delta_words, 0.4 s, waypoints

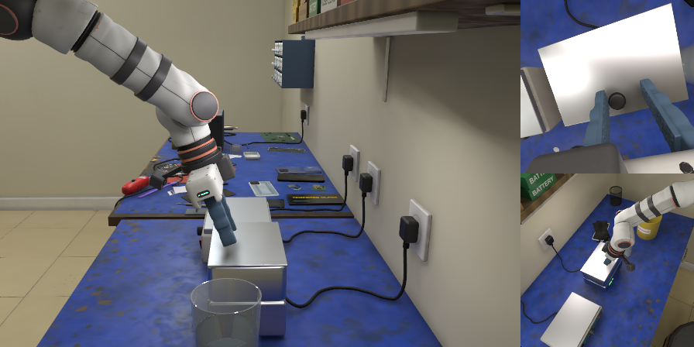R -51 295 752, 35 94 2, 5 0 -100, 43. Camera 446, 0 26 97, 100 -1 0

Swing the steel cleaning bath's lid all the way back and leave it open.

R left 1 close 25
